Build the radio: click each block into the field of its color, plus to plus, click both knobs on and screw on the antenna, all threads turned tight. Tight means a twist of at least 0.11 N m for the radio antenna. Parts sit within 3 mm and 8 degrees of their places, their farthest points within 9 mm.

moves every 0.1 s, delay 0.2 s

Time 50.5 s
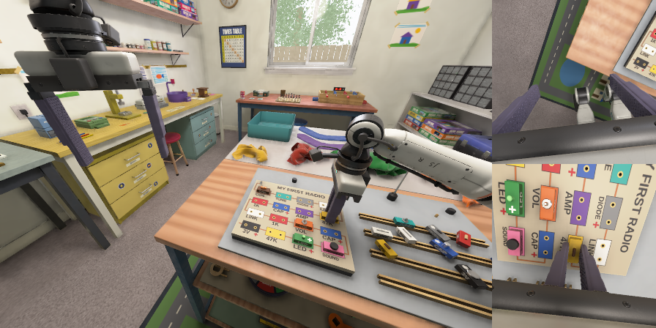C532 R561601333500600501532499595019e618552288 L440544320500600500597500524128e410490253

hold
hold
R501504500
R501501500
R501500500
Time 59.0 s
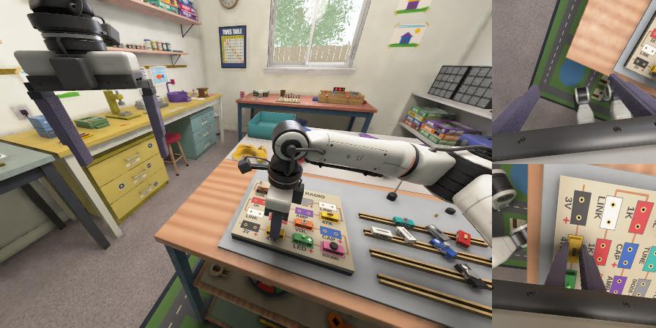C532 R519601320500600501532499595019e592544308 L440544320500600500597500524128e410490253

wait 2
R500504500
R500501500
R500500500
R500498500
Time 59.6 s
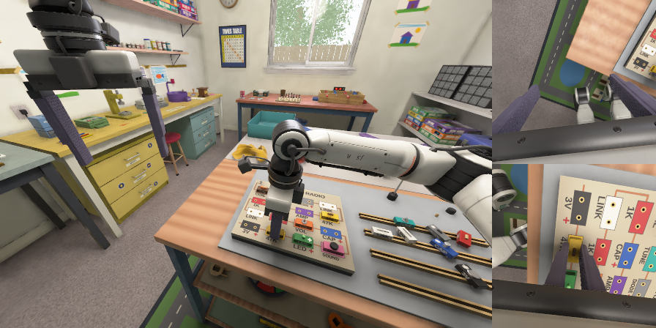C532 R519601320500600501532500595019e592544307 L440544320500600500597500524128e410490252

hold
hold
R500498500500500500510
hold
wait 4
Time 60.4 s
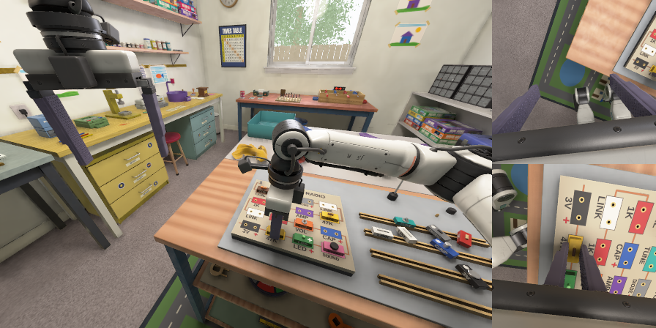C532 R519600320500600501532500595029e592544307 L440544320500600500597500524128e410489252

R501498500
R501493499
R507486500
R518478501
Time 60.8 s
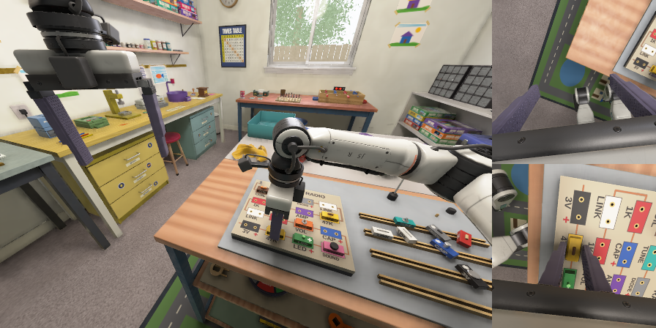C532 R519599320500600500532500595029e592543307 L440544320500600500597500524128e410490252

R533479501
R548488501
R558496501
R563499501
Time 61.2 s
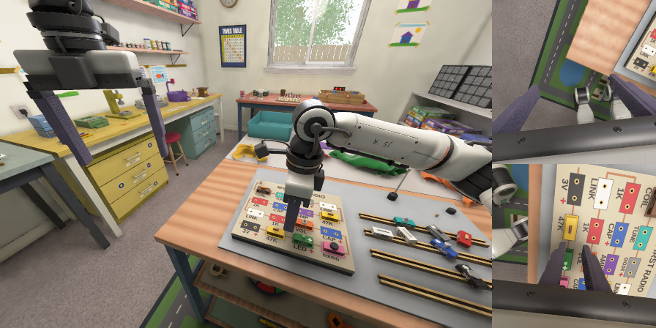C532 R533591320500600501532499595029e604541301 L440544320500600500597500524128e410490252

R564500501
R564501502
R563503502
R563505502
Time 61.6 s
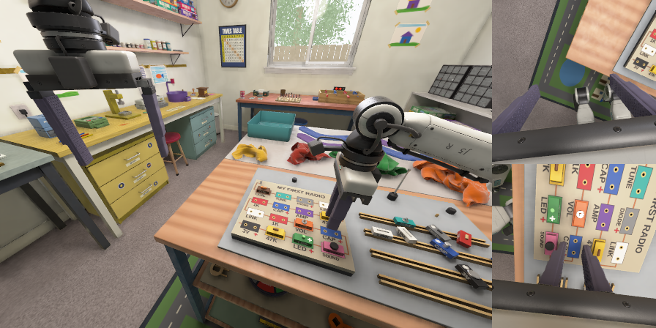C532 R561591321499600501532500595029e623543282 L440544320500600500597500524128e410490252

R560508502
R553510501
R539509501500499499500
R523506501
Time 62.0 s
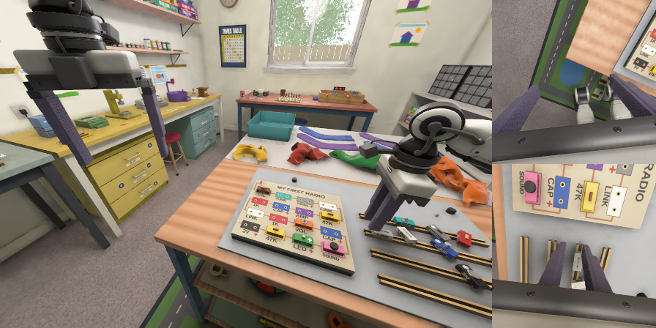C532 R587594322499600500532500595029e632544264 L440544320500600500597500524128e410490252

R510503500
hold
hold
R499500501
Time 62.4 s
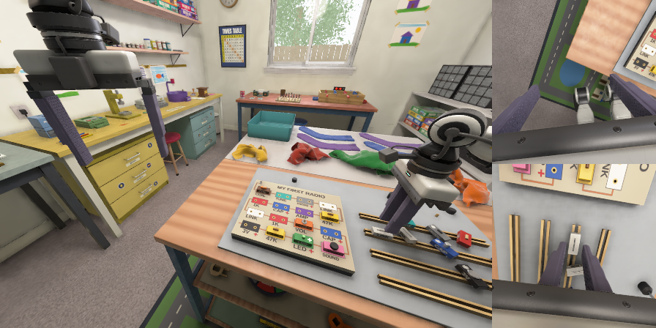C532 R594596322500600500531500595029e634544261 L440544320500600500597500524128e410490252

hold
R500505500
R500514500500501500500
R500519500
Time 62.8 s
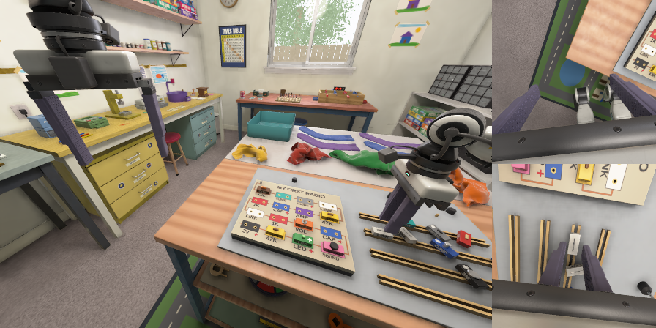C532 R593596322500600500531500595029e634544261 L440544320500600500597500524128e410490252

R500517500
R500512500
R500508500
R500504500
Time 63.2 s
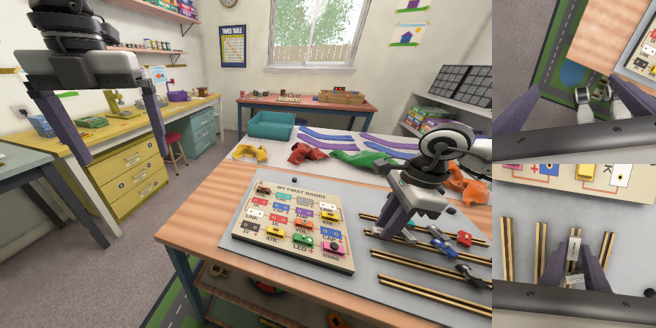C532 R593603322500600500532500595029e634544260 L440544320500600500597500524128e410490252

hold
hold
R500500500500500500471
hold
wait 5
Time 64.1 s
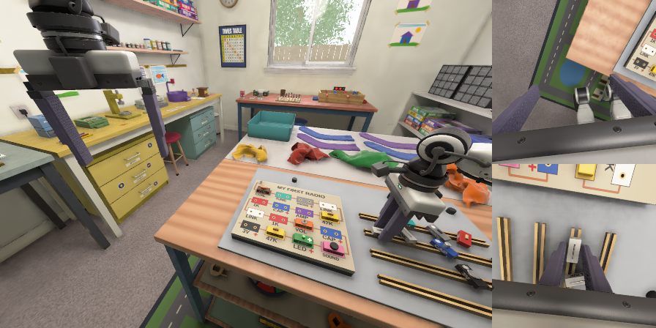C532 R593604323500600500532500595029e634544260 L440544320500600500597500524128e410490252

hold
R500499500
R499495500
R498489501
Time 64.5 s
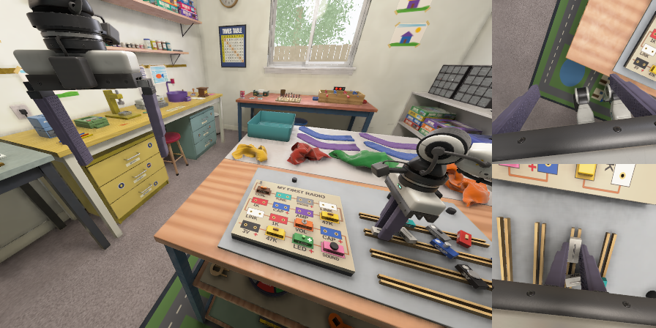C532 R593604322500600500532500595019e634544260 L440544320500600500597500524128e410490252

R492479506
R485470513
R475473521e486496534 Le500500501
R467481527
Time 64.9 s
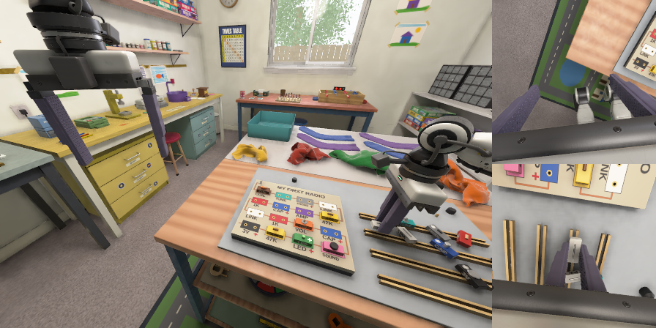C532 R590596325500600500532499595019e632544265 L440544320500600500597500524128e410490252

R463491531500500500500
R462500531
R465503528
R471503524
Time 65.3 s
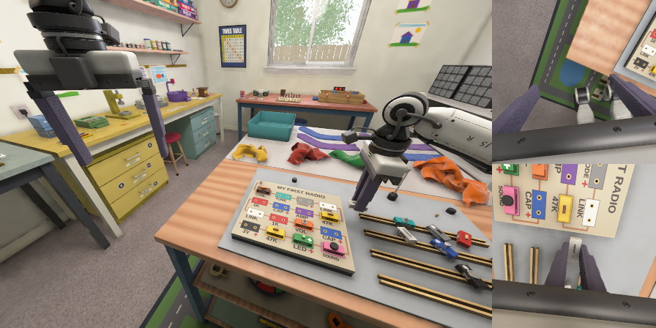C532 R574591338500600499532501595019e622542284 L440544320500600500597500524128e410490252

R481502516
R491502508
R497501502
R499500500
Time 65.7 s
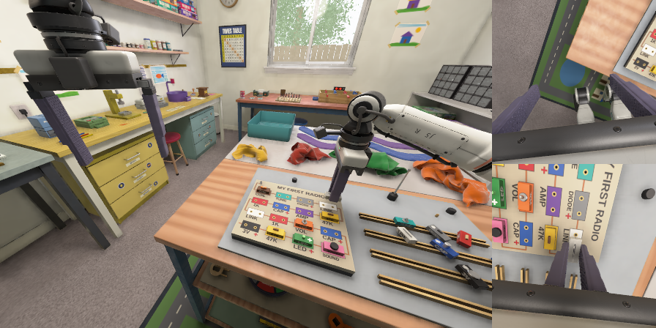C533 R565592345500600500532500595019e615543292 L440544320500600500597500524128e410490252

hold
hold
R501505500
R501510500
R501512500
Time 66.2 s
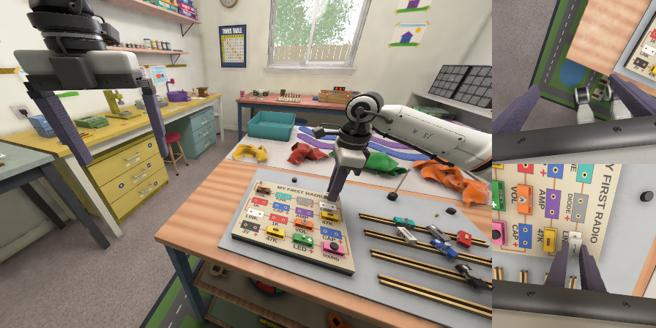C532 R565592345500600500532500595019e615543292 L440544320500600500597500524128e410490252

R500512500
R500509500
R500505500
R500504500
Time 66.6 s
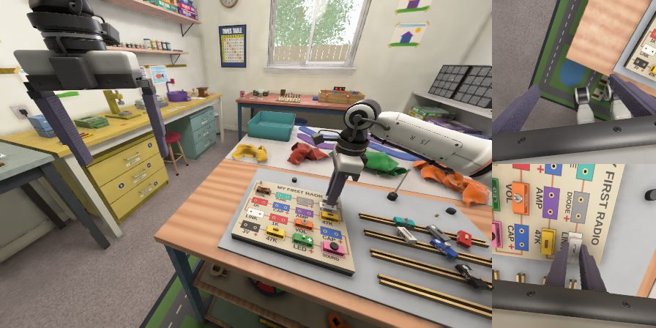C532 R565597345500600500532500595019e615544291 L440544320500600500597500524128e410490252

R500505500
R500509500
R500513500
R500516500
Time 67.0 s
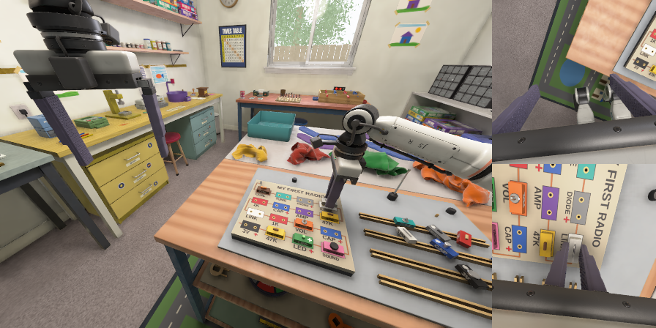C532 R565599345500600500532500595019e615545291 L440544320500600500597500524128e410490252

R501520500
R501520500
R501517500
hold
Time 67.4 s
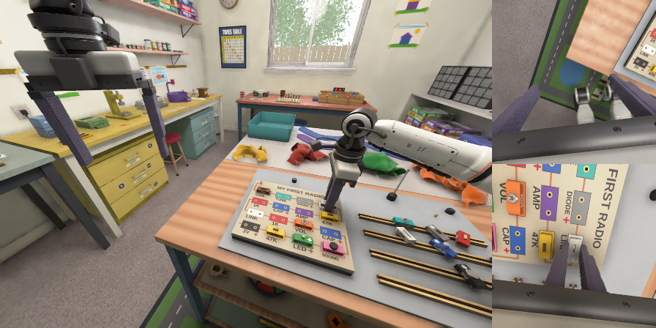C532 R565601346500600501532499595019e616546292 L440544320500600500597500524128e410490253

hold
R501512500
R501508500
R500507500
hold
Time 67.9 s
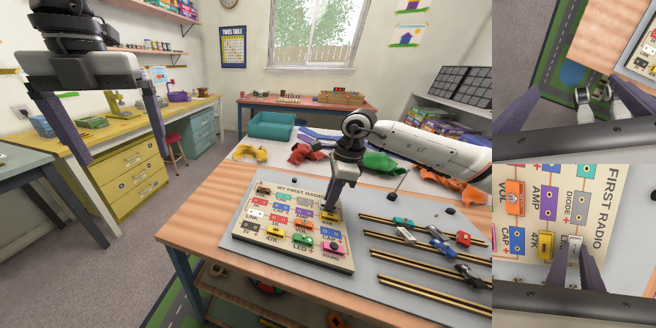C532 R565601345500600501532500595019e616546291 L440544320500600500597500524128e410490253

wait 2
R500504500
R501501500
R500500500
R500499500
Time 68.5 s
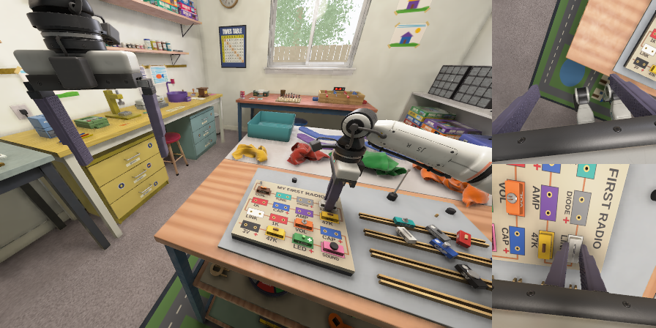C532 R565601345500600500532500595019e616546291 L440544320500600500597500524128e410490252

hold
hold
R500499500500500500510
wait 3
R500497500
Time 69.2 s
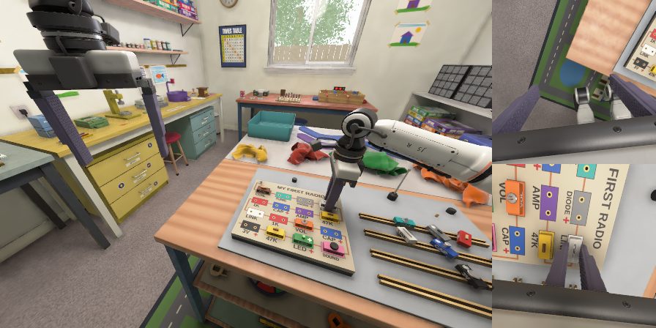C533 R565601345500600500532500595029e616546291 L440544320500600500597500524128e410490252

R501492500
R505485497500504500500
R513478493500511500500
R524479487500520500500
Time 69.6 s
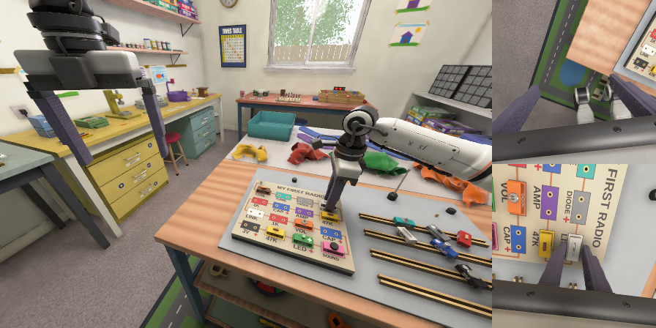C532 R565598345500600500533500595029e616545290 L440544320500600500597500524128e410490252

R535488480500529500500
R543496476499535500500
R546499475499537500500
R546502474499538500500
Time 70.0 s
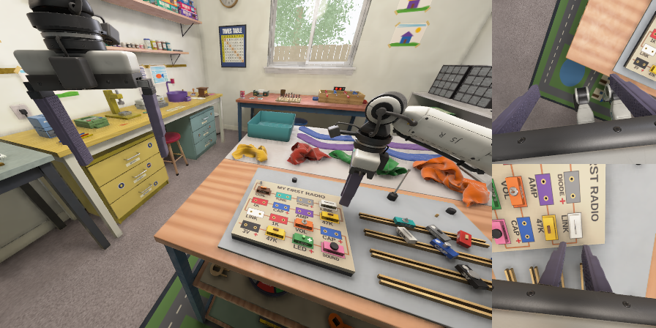C532 R578591338500600501563499577029e625543279 L440544320500600500597500524128e410490252

R546506474500538500500
R543508476500536500500
R538510479499532499500
R529509485499524499500
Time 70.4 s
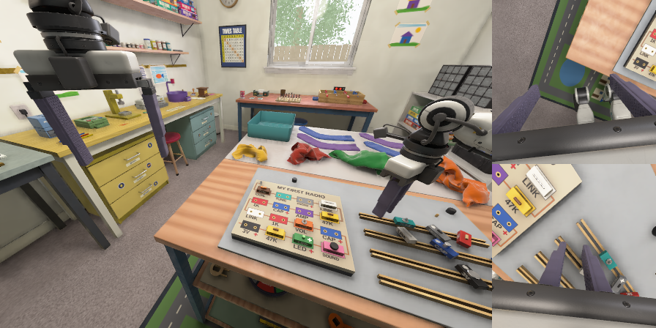C532 R598592327500600501595500530029e634543260 L440544320500600500597500524128e410490252

R517507491500513500500
R507503496500505500500
hold
R500500500
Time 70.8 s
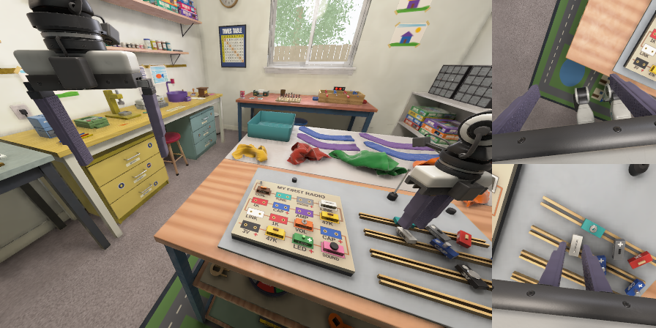C532 R609596322500600501600500500029e636543252 L440544320500600500597500524128e410490252

R500500500500500500500
hold
R500506500497501501500
R500515499492503502500
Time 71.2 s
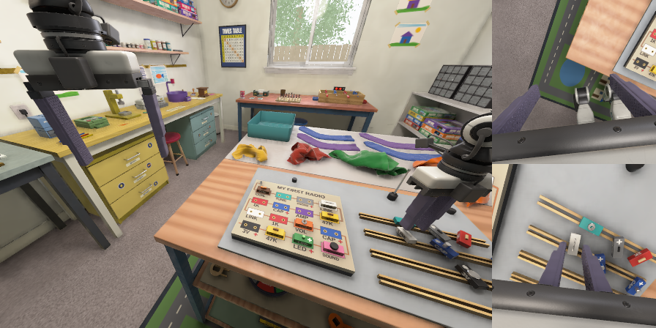C532 R609596321500600500600500499029e636543253 L440544320500600500597500524128e410490252

R500519499492503502500
R500516500496502501500
R500512500
R500508500
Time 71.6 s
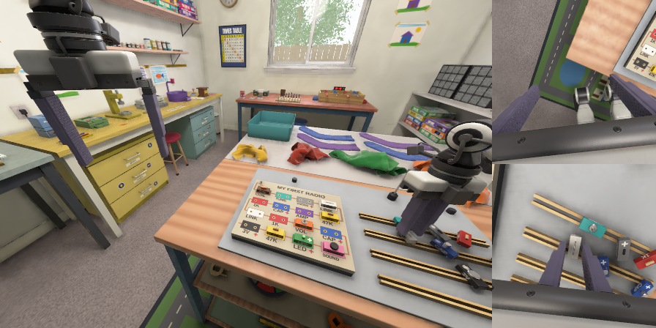C533 R609602321497600491600502495029e635544256 L440544320500600500597500524128e410490252

R500504500500500500471
hold
hold
hold
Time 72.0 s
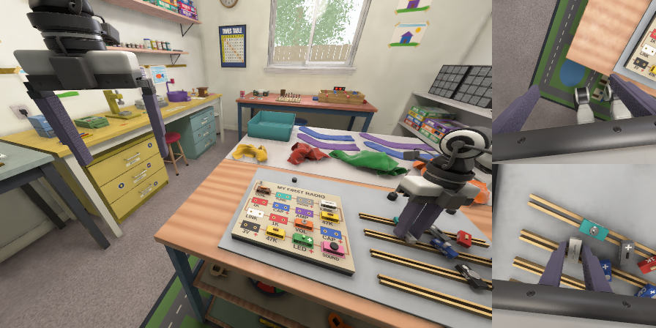C532 R609605321497600491600502495029e635544256 L440544320500600500597500524128e410490252

hold
hold
R500498500
R500493500
R498483501500499500500
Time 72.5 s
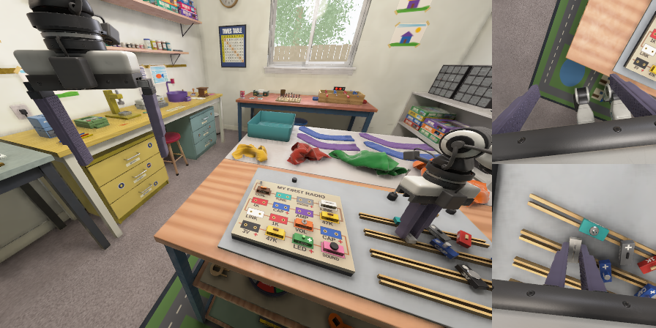C532 R609605321497600491600502495019e635544256 L440544320500600500597500524128e410490252

R494472501500498500500
R484468503501494500500
R469472505501489500500
R456482508500484499500
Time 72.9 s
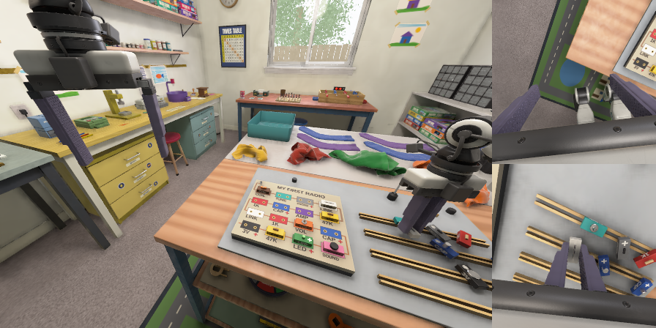C532 R607596321497600491600502497019e634543259 L440544320500600500597500524128e410490252

R446492509501480499500e486497535 Le500500500
R441498510501479500500e483495536
R441500510502478501500
R441501510501478501500
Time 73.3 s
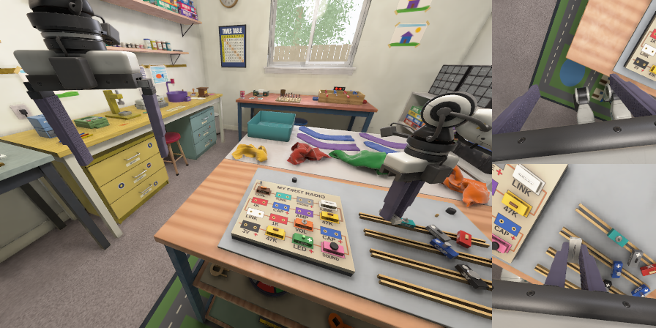C533 R587589325501600493597501524019e628542274 L440544320500600500597500524128e410490252

R440500511501479501500
R440500511502479502500
R441501510502478502500
R440501510502478501500e461490533
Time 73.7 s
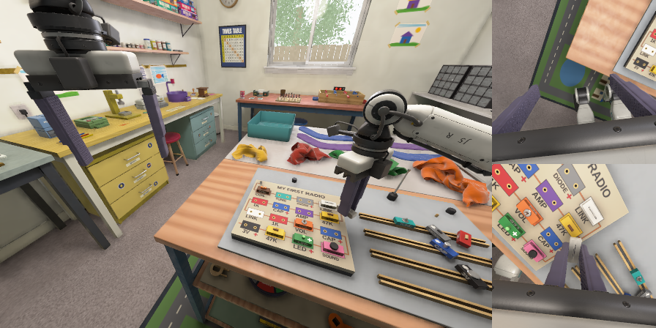C532 R560589329503600495584501554019e615542292 L440544320500600500597500524128e410490252

R440500510502479501500e460486529
R441500510502479502500e458492526
R440503510501478502500e454497524
R444505510501480502500
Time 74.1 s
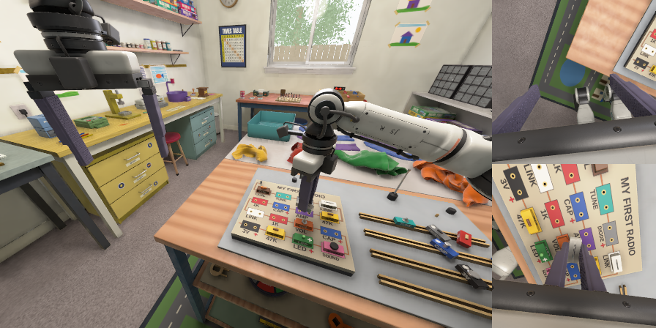C532 R533589333502600498562500579019e596538305 L440544320500600500597500524128e410490252

R450506509502483502500
R464506507501487501500
R479504504501492501500
R491501502
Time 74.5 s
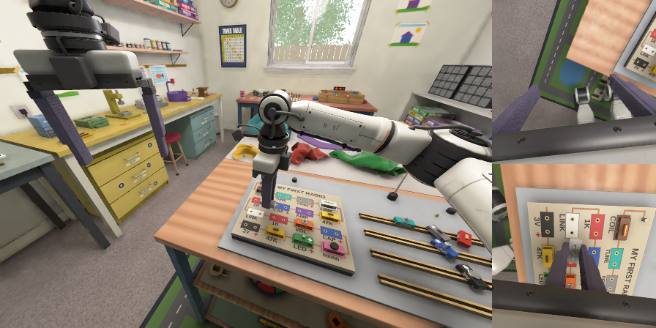C532 R510591337501600499536500593019e577538312 L440544320500600500597500524128e410490252

R498500501
hold
R500500500500500500500
hold
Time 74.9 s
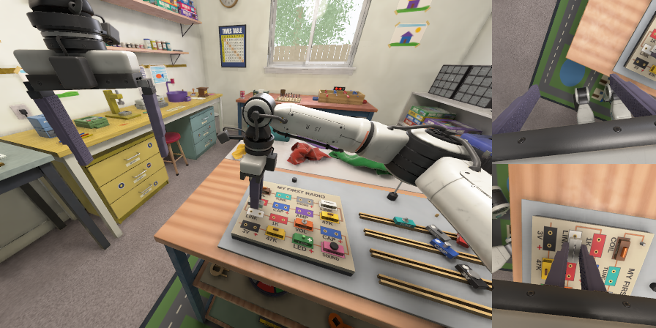C532 R506592338500600500532500595019e576538312 L440544320500600500597500524128e410490252

R500503500
R500508500
R500511500
R500512500500500501500
R500510500
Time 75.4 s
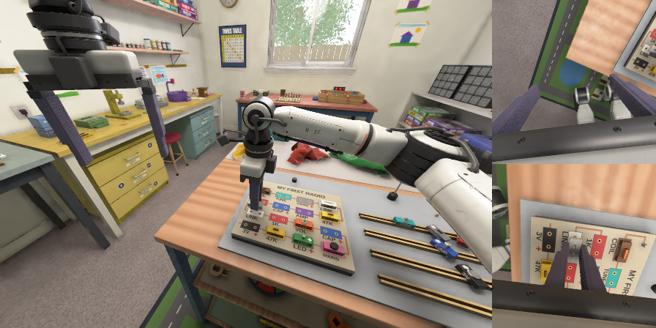C532 R506595338500600500532500595019e576539313 L440544320500600500597500524128e410490252

R501507500
R500505500
R500505500
R500507500
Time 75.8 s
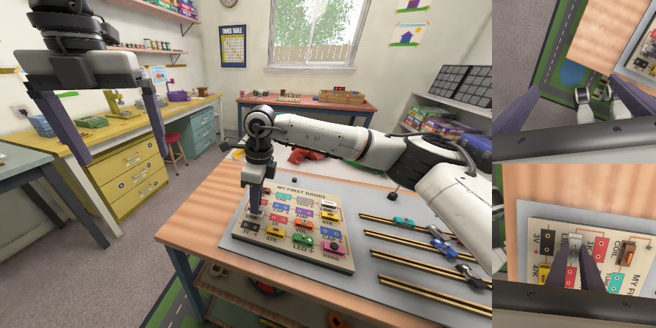C532 R506598338499600500532500595019e577541313 L440544320500600500597500524128e410490252

R500511500
R500516500
R500519500
R501520500
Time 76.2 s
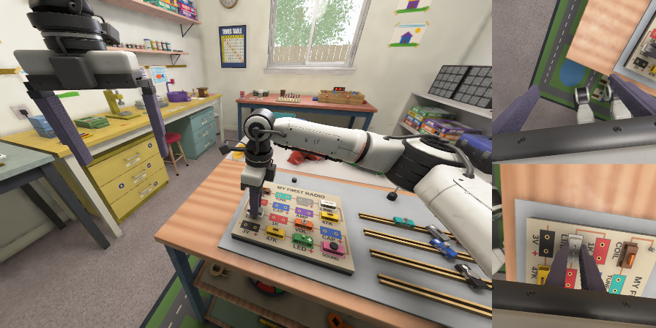C532 R506600338499600501532499595019e577542313 L440544320500600500597500524128e410490253

R501520500
hold
hold
R500515500
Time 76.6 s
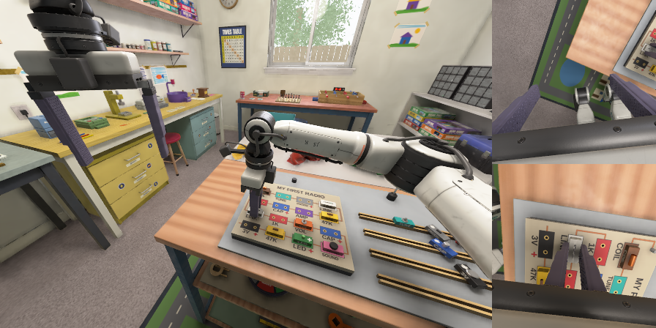C532 R506601338499600501532499595019e577543313 L440544320500600500597500524128e410490253

R500510500
R500507500
hold
hold
R500504500
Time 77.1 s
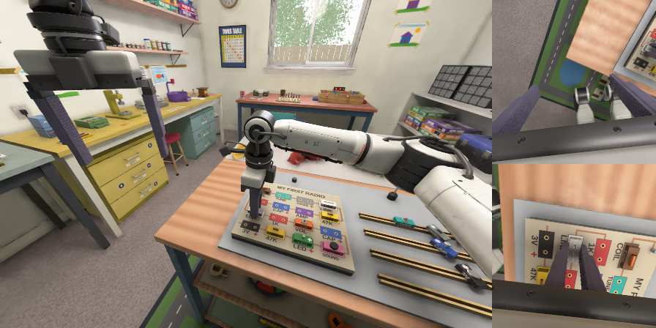C532 R506601338499600501532500595019e577543313 L440544320500600500597500524128e410490253

R500501500
R500500500
R500499500
hold
hold
R500499500500500499510
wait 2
